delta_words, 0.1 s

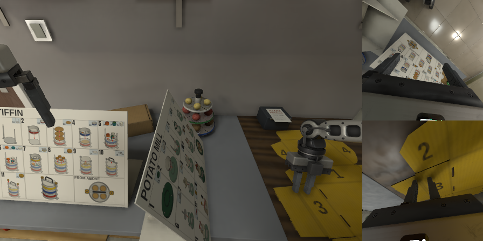R 404 504 306, -5 92 -39, 99 -1 -14, 25. L -291 168 211, 0 100 0, -91 0 -42, 110. Base. Head -25 36. Camera 521, 0 59 81, 100 0 0

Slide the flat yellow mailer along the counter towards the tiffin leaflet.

R left 29 down 11 away 3 tipaway 0 close 2 L right 1 down 1 away 2 tipaway 0 B500500500 E500500
